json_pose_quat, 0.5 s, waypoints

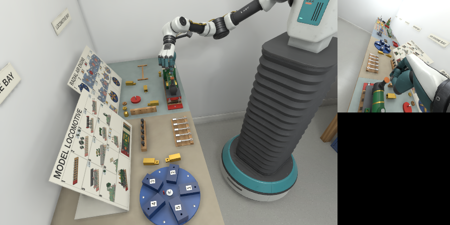R 528 -365 1049, 20 28 -94, 73 59 33, 0, tips 23 46 81, 17 49 125, 6 43 77, -10 40 67, -22 39 61. Base. Camera 1021 333 1553, -40 -62 -67, -80 60 -8
{"arm": {"position": [0.528, -0.365, 1.049], "rotation": [0.031, 0.417, 0.892, 0.170], "gripper": 0.000, "thumb": [0.023, 0.046, 0.081], "index": [0.017, 0.049, 0.125], "middle": [0.006, 0.043, 0.077], "ring": [-0.010, 0.040, 0.067], "little": [-0.022, 0.039, 0.061]}, "base": [0.000, 0.000, 0.000]}

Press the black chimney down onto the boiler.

{"arm": {"position": [0.528, -0.367, 1.029], "thumb": [0.021, 0.044, 0.080], "index": [0.017, 0.048, 0.124], "middle": [0.006, 0.044, 0.074], "ring": [-0.010, 0.040, 0.066], "little": [-0.022, 0.039, 0.060]}}
